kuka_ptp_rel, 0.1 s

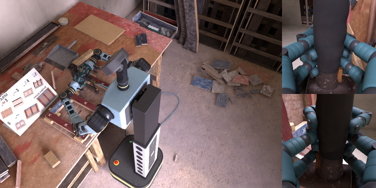R joints 32 22 -14 67 105 -88 -84, 535 -112 1010, 0 98 -19, 0 19 98, 32, tips 18 -21 128, 19 28 131, -19 27 130, -19 -27 130. L joints 31 5 -34 68 112 -59 -85, 517 -109 1014, 5 -100 3, -7 -3 -100, 33, tips 19 25 130, 19 -24 130, -19 -24 130, -19 22 130. Torso joints 759. Base. Camera -473 649 2382, 31 -50 -81, -85 -52 -1

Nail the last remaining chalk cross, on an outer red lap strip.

R: PTP_REL {A1 0.06, A2 0.18, A3 0.13, A4 0.83, A5 0.07, A6 0.02, A7 0.82}
R: GRIP(34.1)
R: SET_thumb({thumb_x 0.0, thumb_y -5.2, thumb_z 1.0})
R: SET_index({index_x 0.0, index_y 8.7, index_z 2.0})
R: SET_middle({middle_x 0.0, middle_y 8.7, middle_z 2.0})
R: SET_ring({ring_x 0.0, ring_y -8.7, ring_z 2.0})
L: PTP_REL {A1 0.08, A2 0.14, A3 0.20, A4 0.95, A5 -0.19, A6 -0.11, A7 -0.72}
L: GRIP(17.6)
